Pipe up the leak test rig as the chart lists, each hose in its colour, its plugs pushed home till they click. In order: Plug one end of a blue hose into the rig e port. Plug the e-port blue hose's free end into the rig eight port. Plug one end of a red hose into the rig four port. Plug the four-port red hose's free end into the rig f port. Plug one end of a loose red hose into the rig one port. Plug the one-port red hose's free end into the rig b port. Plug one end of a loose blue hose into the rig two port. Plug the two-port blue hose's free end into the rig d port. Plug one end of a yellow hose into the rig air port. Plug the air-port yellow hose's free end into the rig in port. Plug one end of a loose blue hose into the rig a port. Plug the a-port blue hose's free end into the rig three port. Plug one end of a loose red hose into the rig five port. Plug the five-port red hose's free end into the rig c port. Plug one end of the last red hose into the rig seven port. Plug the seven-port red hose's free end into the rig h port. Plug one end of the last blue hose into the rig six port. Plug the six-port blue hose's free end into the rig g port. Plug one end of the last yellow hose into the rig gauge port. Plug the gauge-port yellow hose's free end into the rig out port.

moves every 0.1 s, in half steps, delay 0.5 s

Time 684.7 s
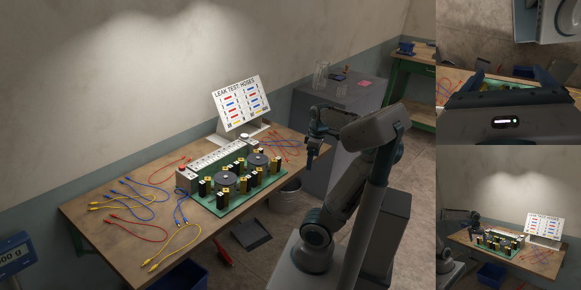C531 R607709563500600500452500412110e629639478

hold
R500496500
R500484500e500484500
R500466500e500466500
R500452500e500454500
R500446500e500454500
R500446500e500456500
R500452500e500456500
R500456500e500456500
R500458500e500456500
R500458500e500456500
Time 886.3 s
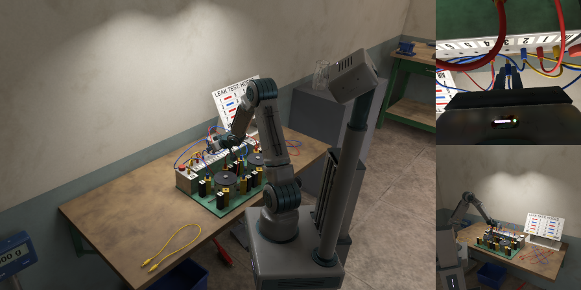C531 R496735630446563556429501430012e546624551

R496508500506498508500
R498512500506498508500
R498514500506500506500
R498516500
R498518500
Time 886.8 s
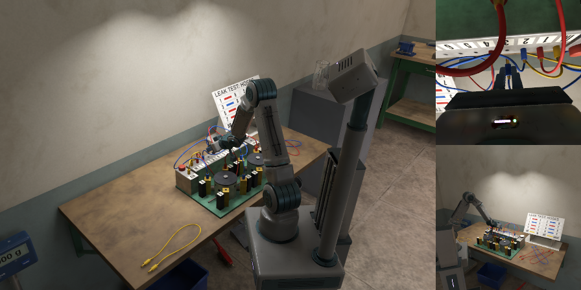C531 R496735630445561557429501430012e545625552

R500520500
R500518500
R500518500
R500518500
R498520500
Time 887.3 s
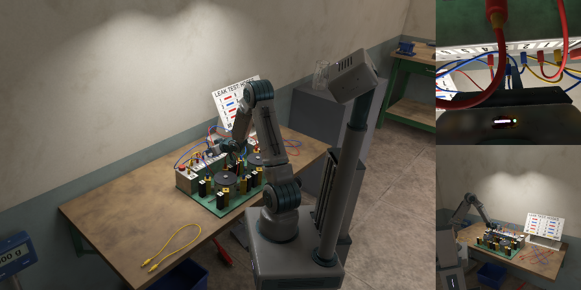C531 R495739630442556559429500430012e544627555

hold
hold
R498506500494498496500
R498494500
R498482500
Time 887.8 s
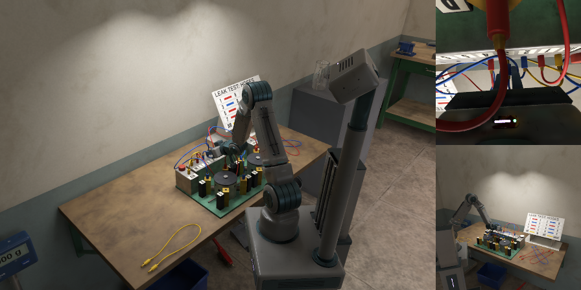C531 R495741630441554560429501430012e542630557

R498472500
R500476500
hold
hold
hold
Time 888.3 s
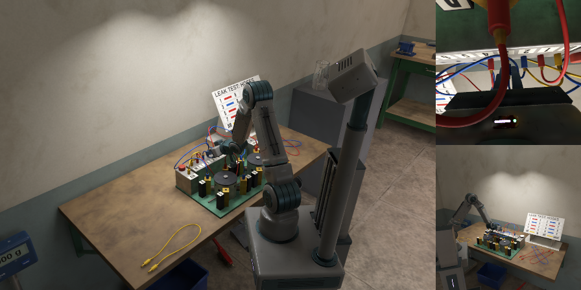C531 R495740630441556558429500429012e543629556

hold
hold
R498506504498500498500
R498514506494502494500
R498518504
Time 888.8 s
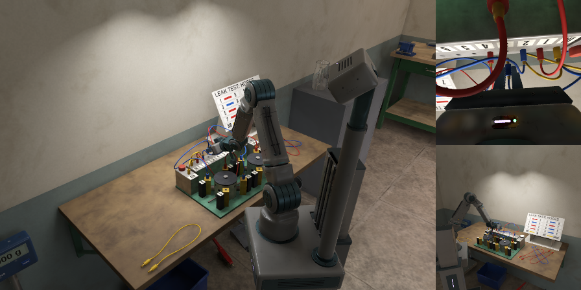C531 R495736630442556558429500429012e545626554

R498518500
R500516500
R500516500
R500516500
R500518500498500498500
R500520500
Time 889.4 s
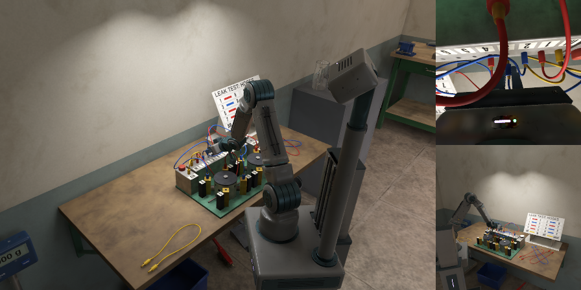C531 R495739630443559557429500430012e544627555

hold
hold
R500506500
R500494500
R500482500
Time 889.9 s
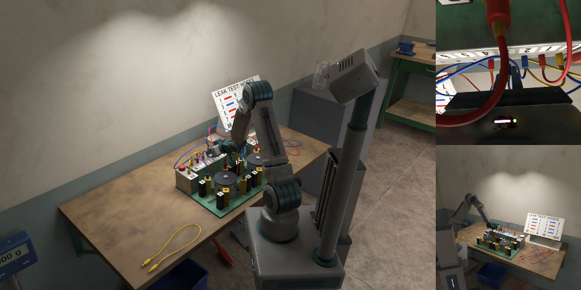C531 R495740631443558558429500430012e543629556

R500470500
R500478500
R498490500
hold
hold
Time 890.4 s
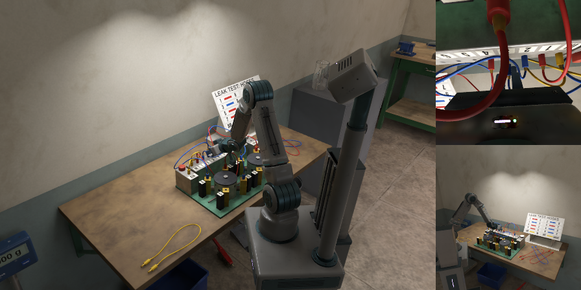C531 R495740631444560557429500430012e543628556

hold
R502502498
R504504496
R506506496502500502500
R506506496
R504508494
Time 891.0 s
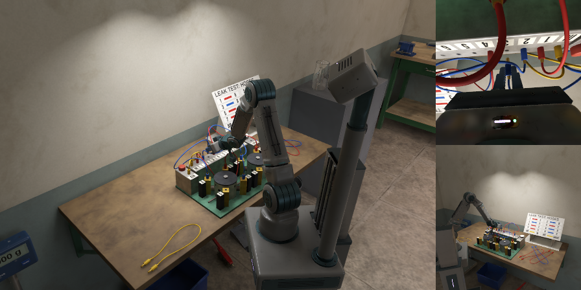C531 R495736630444560557429500430012e545626553

R504510494
R502512496
R500514500
R500514500
R500516500
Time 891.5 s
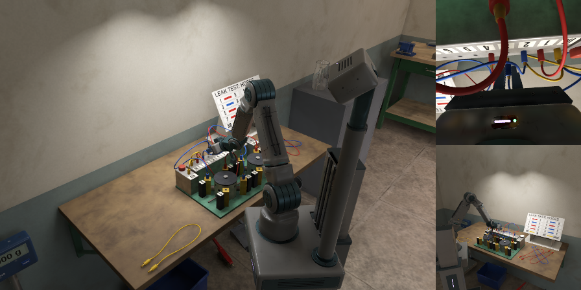C531 R496737630443559558429500430012e545626553

R500516500
R500514500
R500512498
hold
hold
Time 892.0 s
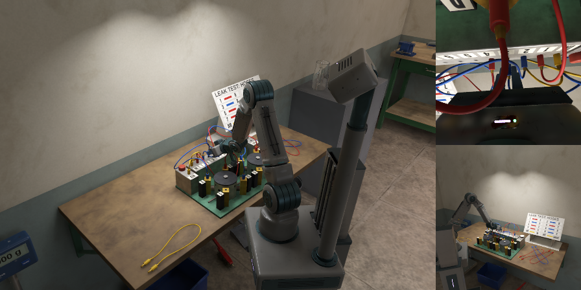C531 R496740629443559558429500430012e544628555

hold
hold
R500514500
R500524500498500498500
R500528500496500496500
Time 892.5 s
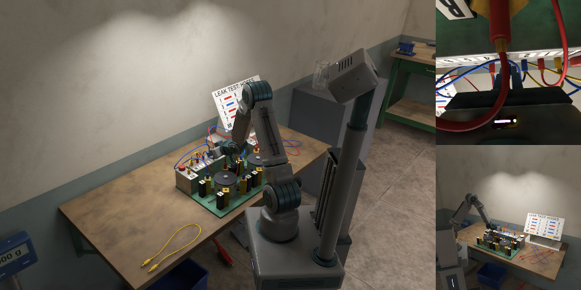C531 R496742629443558558429500430012e543629557

R500532500
R502530500494500494500
R502522498
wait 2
R502514498496500496500
R502508498498500498500
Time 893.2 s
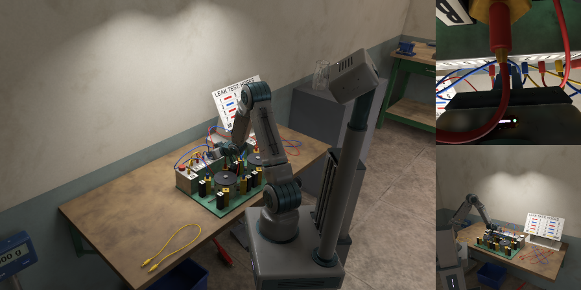C531 R496744630443558558429500430012e542631558

R502502498
R500498500
hold
hold
hold
hold
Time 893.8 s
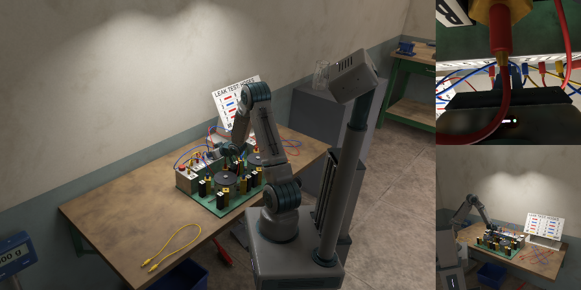C531 R496744630443558558429500430012e542631558

hold
R502496498500500500514
hold
R502498498
hold
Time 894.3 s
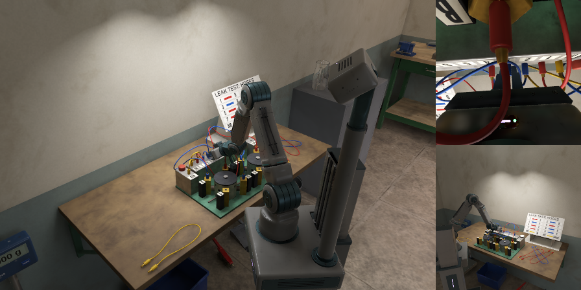C531 R496744630443559558429500430012e542630558

hold
R506492494
R512478486
R524454476
R530432468
R528412466
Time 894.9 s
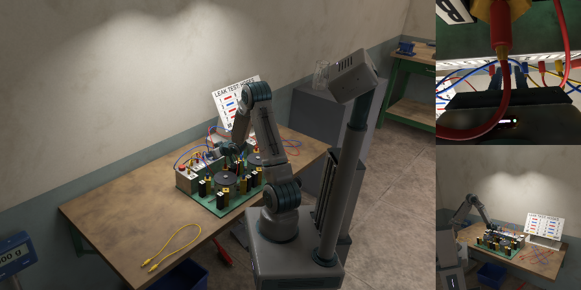C531 R496744630443559558429500430026e542630558

R516406470500498500510
R480424484502494500500
R446450502502490500500
R412486517502488500500
R404510523500488500500
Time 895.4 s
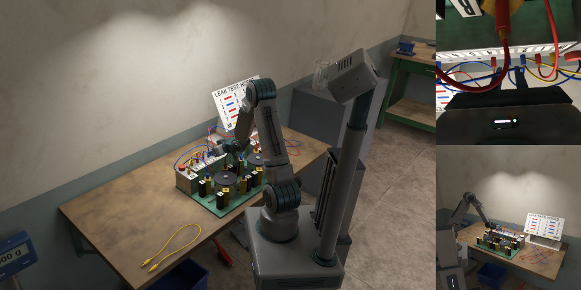C531 R500736626443559558429500430026e547624550

R420524517498490500500
R448524512
R476516504
hold
R500500500
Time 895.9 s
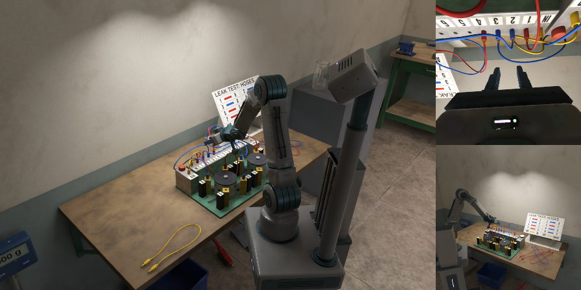C531 R493720623440558555433501426036e550617539

hold
hold
B497500498
B489500489
B476500476
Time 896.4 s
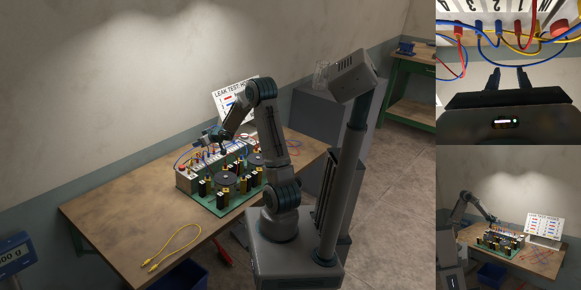C531 R480724626438559552436500423036e545622546

R506498502 B463501461
B450502449
R506498502 B441503439
B435504434
B433504431
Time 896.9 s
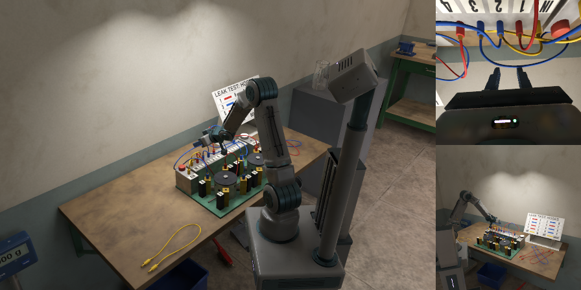C531 R482725627438559552436500424036e546622546

B433504432
B436504436
B442503442
B451503452
B463502464
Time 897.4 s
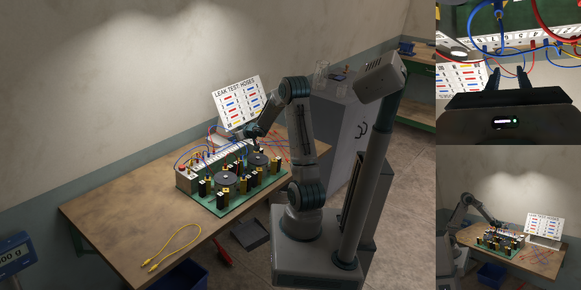C531 R532724641449559563423500436036e580622551

R496502500 B477501477
R494502500 B491501492
R492502500 B506501492
R494500500 B521500480
R498500502 B536499461
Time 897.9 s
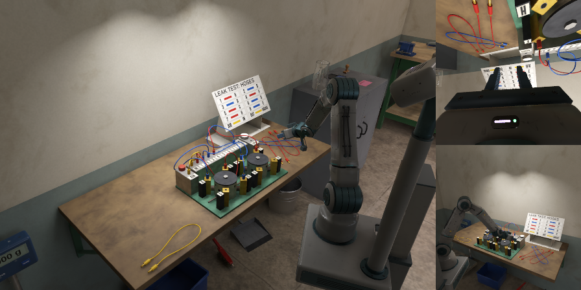C531 R594724647463559572411500454036e621622548

R500502502 B548498445
R502502502 B557497437
B563496431
B567496427
B567495427
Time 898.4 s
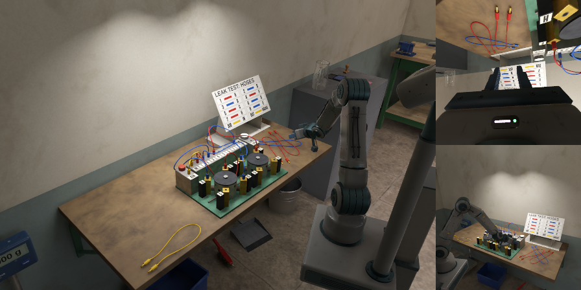C531 R604724647467558574409500459036e626622548

B564496431
B557496438
B547497451
B535498463
B521499480
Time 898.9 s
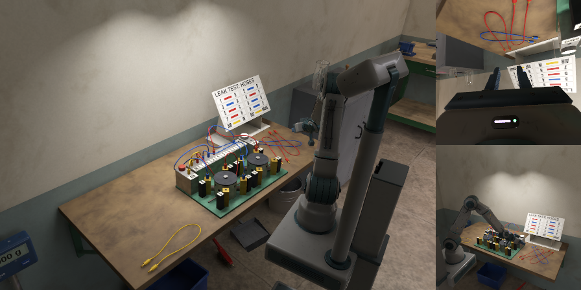C531 R613724665483559579402500479036e614622562

R500498498
R498498498
hold
hold
hold
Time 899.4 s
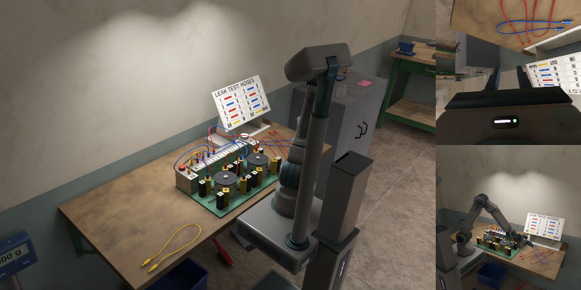C531 R625725679500559581400500499036e605622579

hold
R496506498494500496500
R490514496484502490500
R480526490472502482500
R474536486462502476500
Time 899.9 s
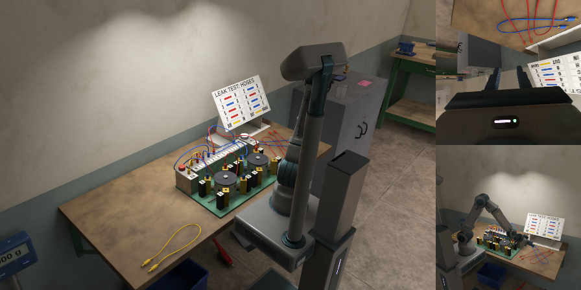C531 R625724680500559581400500500036e604622580

R472544484454502474500
R470546484448502474500
R470544480446500476500
R468542480446500478500
R466538478444500480500
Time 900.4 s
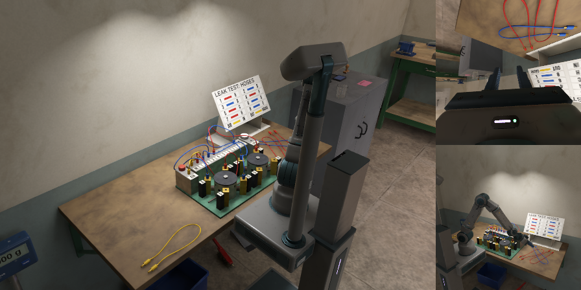C531 R623727679505566575400506501036e601621580

R460534478442500482500
R458526476442500486500
R456518474444500490500
R456516474444500492500
R456518476442502496500
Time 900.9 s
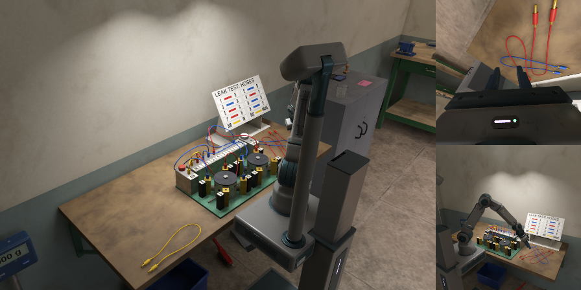C531 R615738675521589540404526493036e597624587

R464528478438504500500
R472536478436506504500
R478542480436508508500
R480544482440510510500
R484548484450510510500e506620558
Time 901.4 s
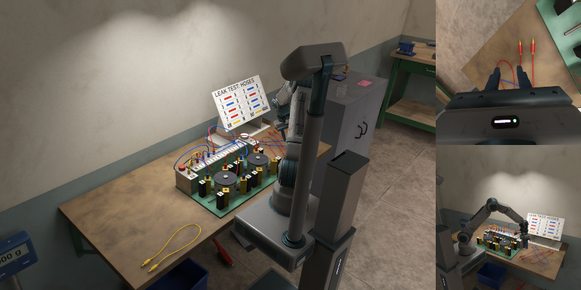C531 R604744669531595495407529479036e595635601

R488548488462506510500
R494540492478504506500
R496528496490502502500
R500514498
R502506498
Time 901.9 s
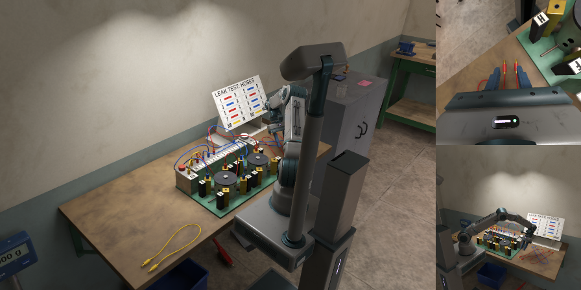C531 R596753664524580445404510472036e593660620

R502502500500500500500
R500500500
hold
hold
R500512496502500502492
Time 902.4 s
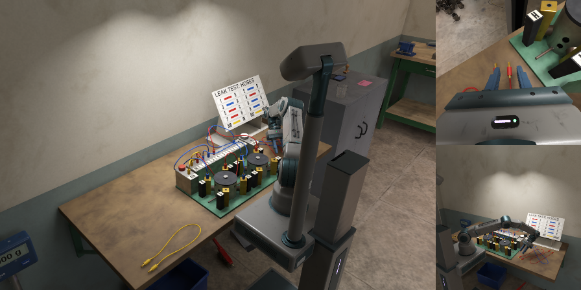C531 R594761662518569430403500475036e594677627

R500526490
R502536486
R502538488502502500500
R500536492
R500530496
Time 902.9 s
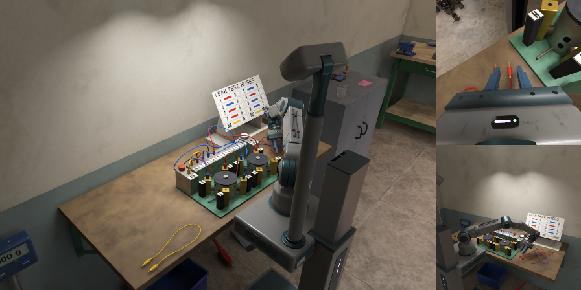C531 R595762662518569430403500475036e594677627

R500520500
R500512500
R500504500
hold
R500500500500500500472
